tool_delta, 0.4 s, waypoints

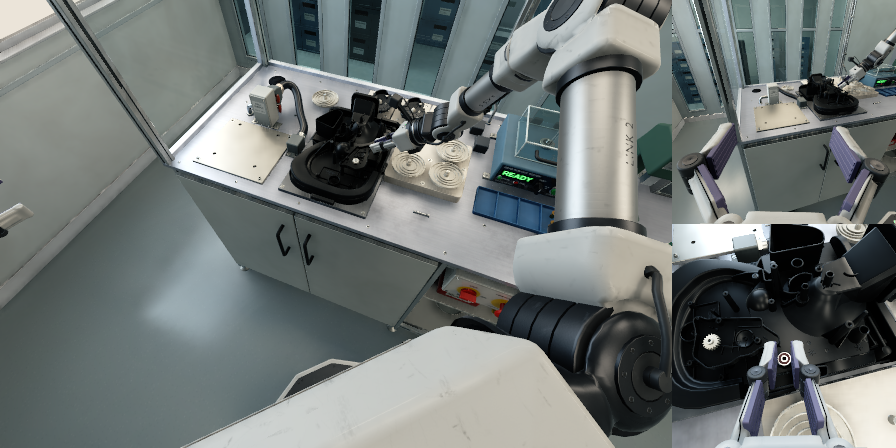R 121 577 629, -60 69 41, 56 0 83, 15. L -549 387 308, 60 7 80, 80 6 -60, 96. Camera 1516, 0 85 53, 100 0 0

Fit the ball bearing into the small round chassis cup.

R497500501500512500485 L500500500500500500500
